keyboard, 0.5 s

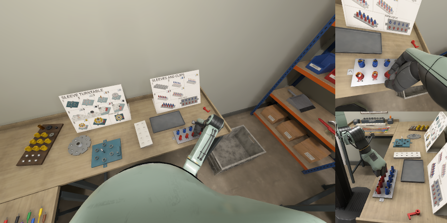R 195 803 434, -26 94 -21, 21 27 94, 10, tips 19 36 149, 21 77 151, 8 52 90, -13 48 80. Base. Head -17 52. Camera 884, 0 79 62, 100 0 0

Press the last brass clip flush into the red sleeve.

> d8 w4 q28
